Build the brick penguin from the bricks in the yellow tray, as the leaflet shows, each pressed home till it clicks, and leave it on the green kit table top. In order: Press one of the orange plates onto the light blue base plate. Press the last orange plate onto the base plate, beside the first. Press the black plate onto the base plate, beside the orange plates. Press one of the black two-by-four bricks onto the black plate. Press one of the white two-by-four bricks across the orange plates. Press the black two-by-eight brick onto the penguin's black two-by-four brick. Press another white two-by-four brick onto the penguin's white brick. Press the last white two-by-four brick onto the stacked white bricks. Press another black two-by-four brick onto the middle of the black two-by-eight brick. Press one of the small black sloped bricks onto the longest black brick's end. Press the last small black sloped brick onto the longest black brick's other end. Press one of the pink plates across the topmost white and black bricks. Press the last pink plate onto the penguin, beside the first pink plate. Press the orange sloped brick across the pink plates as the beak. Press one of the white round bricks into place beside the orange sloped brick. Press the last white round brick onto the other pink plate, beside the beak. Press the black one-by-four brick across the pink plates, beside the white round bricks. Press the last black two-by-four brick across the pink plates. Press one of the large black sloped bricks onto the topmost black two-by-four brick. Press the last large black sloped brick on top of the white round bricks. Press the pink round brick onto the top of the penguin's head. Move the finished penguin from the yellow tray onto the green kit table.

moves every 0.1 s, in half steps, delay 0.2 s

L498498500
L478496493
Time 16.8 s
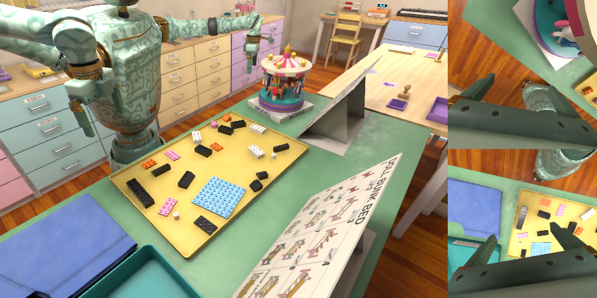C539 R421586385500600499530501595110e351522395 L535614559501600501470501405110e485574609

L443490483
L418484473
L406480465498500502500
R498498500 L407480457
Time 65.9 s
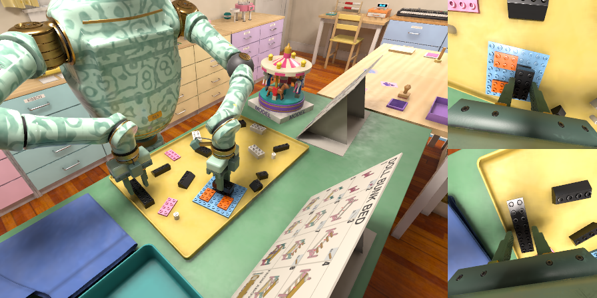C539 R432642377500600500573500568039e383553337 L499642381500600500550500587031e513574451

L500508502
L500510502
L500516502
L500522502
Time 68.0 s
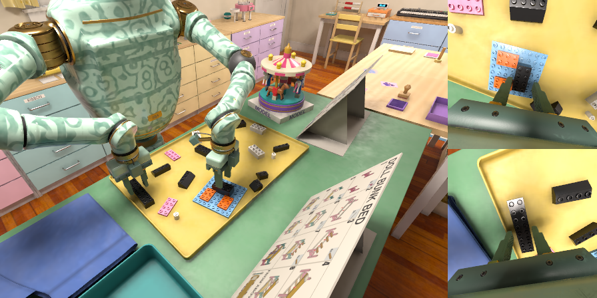C539 R432642377500600500573500568039e383553337 L499637382500600500548500588042e515572451

L546500574500454500537e556488569
L557500589500444502500
L566500598502436502500
L568500606502434500500
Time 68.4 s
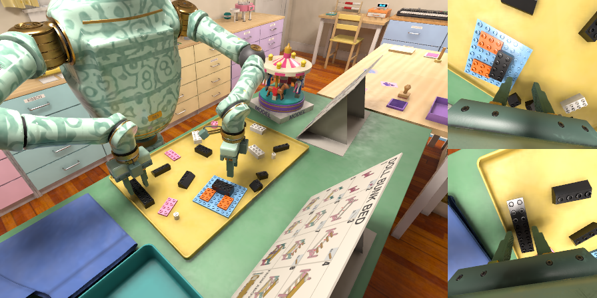C539 R432642377500600500573500568039e383553337 L508637395501600499522500598042e524570462

L566500604502436500500
L561500595502440502500
L553504581502448502500
L542514562502460500500
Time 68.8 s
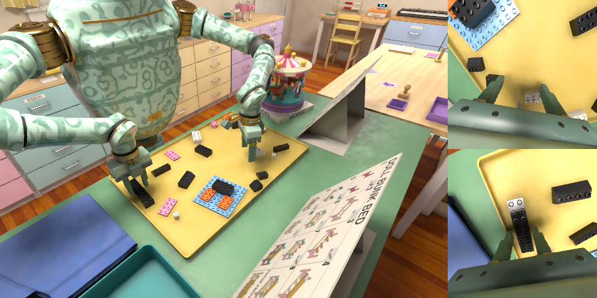C539 R432642377500600500573500568039e383553337 L522637417500600500474500597079e534567484

L529522546500472500500
L516522527500484500500
L507518512
L502512504502498500500
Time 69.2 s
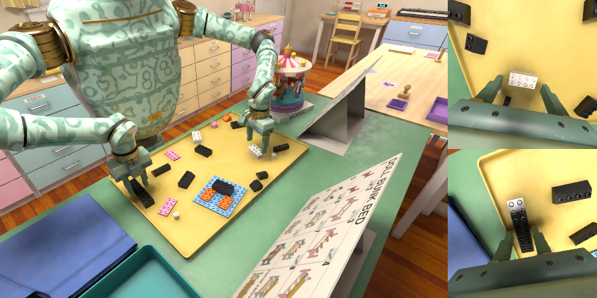C539 R432642377500600500573500568039e383553337 L529639428500600500450500587079e537567498

hold
hold
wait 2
L498508498
L498518498
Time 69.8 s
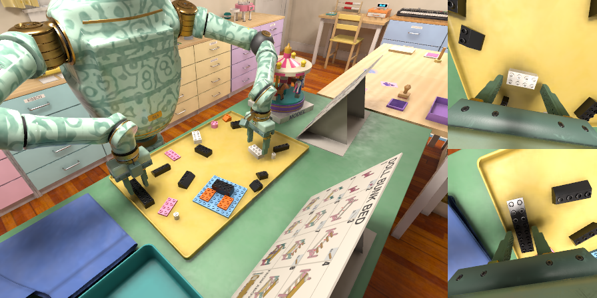C539 R432642377500600500573500568039e383553337 L530642430500600500448500585079e537568499

L498522498
L498520498
L498512500
L500506502
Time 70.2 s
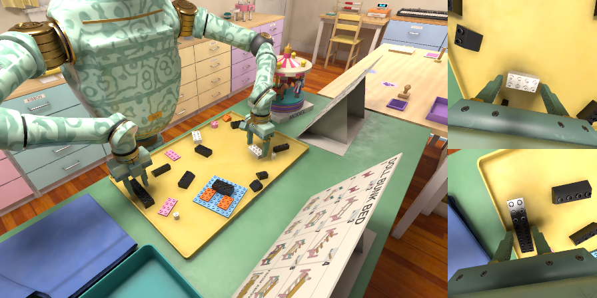C539 R432642377500600500573500568039e383553337 L530645429500600500448500585079e536569498

hold
hold
L500498500498500498460
L500498500498500498460
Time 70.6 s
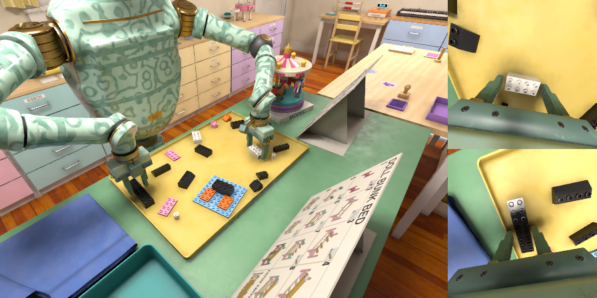C539 R432642377500600500573500568039e383553337 L530647429500600500448500585079e536571498

L500498500500500500460
L498500500500500500490
L498500500500500500490
L500500502500500500490
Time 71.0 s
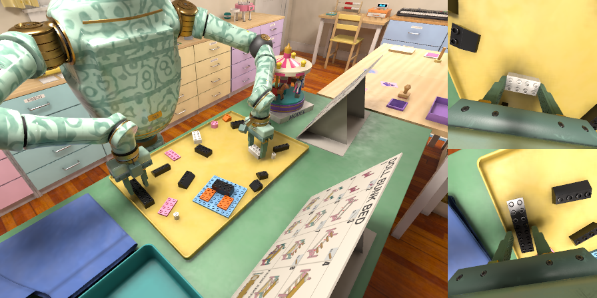C539 R432642377500600500573500568039e383553337 L530647429500600500448500585063e536570498

hold
hold
hold
L494492492500498500500
